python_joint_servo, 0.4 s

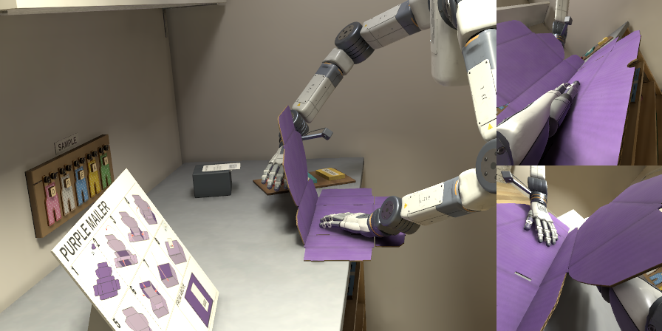R joints 69 39 -116 78 -17 30 71, 501 -114 838, 3 26 -96, 8 96 26, 29, tips 53 104 75, 26 143 97, 4 153 103, -18 145 97, -40 122 85. L joints -10 35 -49 98 -15 -4 32, 326 60 746, 28 -31 -91, -62 67 -42, 31, tips 55 -104 75, 27 -144 95, 5 -155 100, -18 -145 95, -40 -123 85. Torso joints 817. Base. Camera 248 1558 1335, 21 -95 -23, -98 -19 -8
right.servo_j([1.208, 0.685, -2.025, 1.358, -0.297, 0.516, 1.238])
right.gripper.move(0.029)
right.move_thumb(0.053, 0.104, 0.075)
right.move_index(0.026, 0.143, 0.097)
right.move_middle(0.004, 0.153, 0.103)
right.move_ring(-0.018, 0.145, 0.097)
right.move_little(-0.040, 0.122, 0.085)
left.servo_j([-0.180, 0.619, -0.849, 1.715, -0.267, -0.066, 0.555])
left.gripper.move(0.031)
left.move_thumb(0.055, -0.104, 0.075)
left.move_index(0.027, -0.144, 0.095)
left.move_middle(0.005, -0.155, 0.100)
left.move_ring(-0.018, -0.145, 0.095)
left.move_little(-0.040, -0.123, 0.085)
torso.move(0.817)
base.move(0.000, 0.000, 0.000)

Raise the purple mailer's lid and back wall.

right.servo_j([1.255, 0.721, -2.165, 1.557, -0.397, 0.384, 1.281])
right.move_thumb(0.055, 0.104, 0.073)
right.move_middle(0.004, 0.153, 0.102)
right.move_little(-0.040, 0.123, 0.086)
left.servo_j([-0.144, 0.631, -0.895, 1.713, -0.243, -0.130, 0.568])
left.gripper.move(0.016)
left.move_thumb(0.055, -0.103, 0.076)
left.move_index(0.026, -0.138, 0.102)
left.move_middle(0.004, -0.146, 0.110)
left.move_ring(-0.018, -0.139, 0.102)
left.move_little(-0.040, -0.122, 0.087)
